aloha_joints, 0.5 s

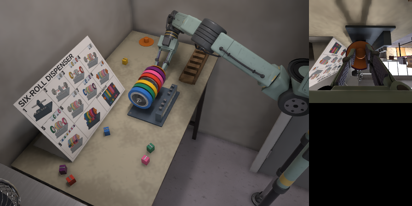R joints -19 115 127 74 83 114 33, 773 85 98, -25 79 -56, -95 -31 0, 26. Torso joints 614. Base. Camera 180 765 864, 45 -49 -74, -74 -67 -1
[-0.324, 2.001, 2.216, 1.285, 1.444, 1.983, 0.580, 0.22, 0.614, 0.000, 0.000, 0.000]

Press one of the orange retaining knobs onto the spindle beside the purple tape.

[-0.336, 2.005, 2.216, 1.294, 1.445, 1.978, 0.582, 0.00, 0.614, 0.000, 0.000, 0.000]
